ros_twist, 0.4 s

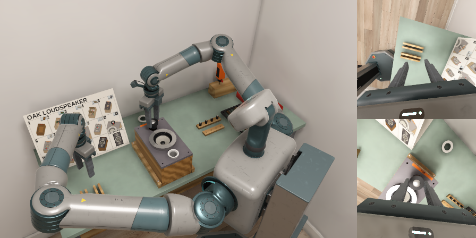R 592 -84 986, 0 0 -100, 17 -98 0, 51. L 600 305 987, 0 0 -100, 100 5 0, 56. Base. Camera -169 681 1990, 46 -58 -68, -77 -64 2

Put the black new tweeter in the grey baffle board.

right_twist: {linear: {x: 0.004, y: 0.003, z: -0.014}, angular: {x: 0.00, y: 0.00, z: 0.00}}
right_gripper: {position: 0.047}
left_twist: {linear: {x: 0.000, y: 0.000, z: 0.000}, angular: {x: 0.00, y: 0.00, z: 0.00}}
left_gripper: {position: 0.056}
cmd_vel: {linear: {x: 0.000, y: 0.000}, angular: {z: 0.000}}
